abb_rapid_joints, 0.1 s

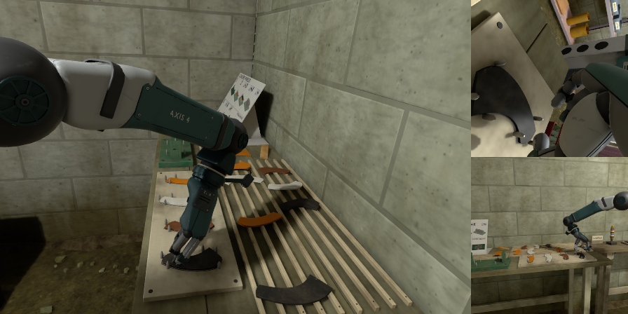R joints 49 63 53 104 132, 420 -392 49, 21 44 -87, -97 21 -12, 25, tips 17 19 107, 17 75 108, 7 43 74. Torso joints 566. Base. Camera -31 -395 425, 90 -20 -38, -20 -98 5
MoveAbsJ [49.1,62.9,52.6,104.2,132.1], vmax, fine, tool0;
g_MoveTo 25.2;
Set_thumb [16.7,19.1,106.7];
Set_index [16.7,75.1,108.1];
Set_middle [6.5,43.5,74.4];
Set_torso [566.2];
Set_base [0.0,0.0,0.0];

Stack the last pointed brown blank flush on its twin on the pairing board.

MoveAbsJ [49.7,56.5,61.4,95.0,118.5], vmax, fine, tool0;
g_MoveTo 25.3;
Set_thumb [16.7,18.8,106.7];
Set_index [16.7,75.3,108.1];
Set_middle [6.6,43.5,74.5];
Set_base [0.1,0.0,0.0];
